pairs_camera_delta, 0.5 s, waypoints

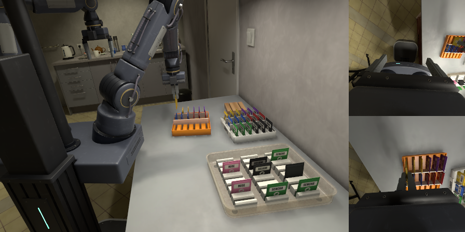R 7 -100 1079, 11 91 41, 99 -6 -12, 5. L -354 -291 1013, 10 90 41, 99 -4 -17, 110. Base. Camera 500, -11 -90 -41

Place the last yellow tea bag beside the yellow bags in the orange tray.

R: position x=+4 y=+39 z=+15 rotation rx=-0.1 ry=+0.0 rz=+0.0 grip=+1 | L: position x=+0 y=+0 z=+0 rotation rx=+0.0 ry=+0.0 rz=-0.1 | base forward=+0 left=+0 turn_left=+0.0
